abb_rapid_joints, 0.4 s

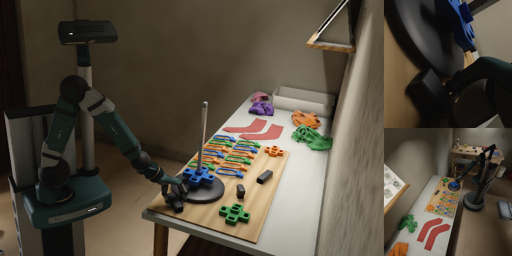R joints -60 9 137 -12 -24, 289 403 878, 31 5 -95, 18 98 11, 28, tips 15 24 124, 21 67 126, 4 68 125. Torso joints 528. Base. Camera 1304 -290 1727, -74 55 -39, 57 82 7
MoveAbsJ [-60.3,9.0,137.0,-12.5,-23.9], vmax, fine, tool0;
g_MoveTo 28.5;
Set_thumb [15.2,23.8,124.4];
Set_index [21.3,66.6,125.7];
Set_middle [3.9,68.1,125.0];
Set_torso [527.8];
Set_base [0.0,0.0,0.0];

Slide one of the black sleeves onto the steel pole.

MoveAbsJ [-60.5,4.6,135.4,-7.2,-25.3], vmax, fine, tool0;
g_MoveTo 13.5;
Set_thumb [18.2,51.1,115.8];
Set_index [20.3,47.9,119.6];
Set_middle [4.1,60.5,122.5];
Set_base [-0.1,0.0,0.0];
